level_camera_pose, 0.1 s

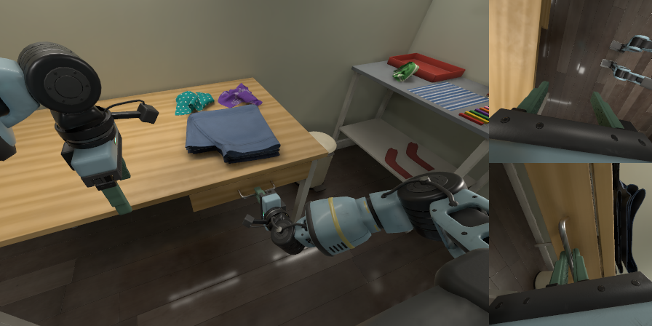R 46 578 474, -32 26 91, -9 -97 24, 10. L -225 316 267, 0 100 -1, 38 0 -93, 77. Base. Head -20 43. Camera 1287, 0 68 73, 100 0 0
R512645369468526591491403524010 L444579317500600499538500407077 B500500500 E500500

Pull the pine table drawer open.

R513644366468526591491403524000
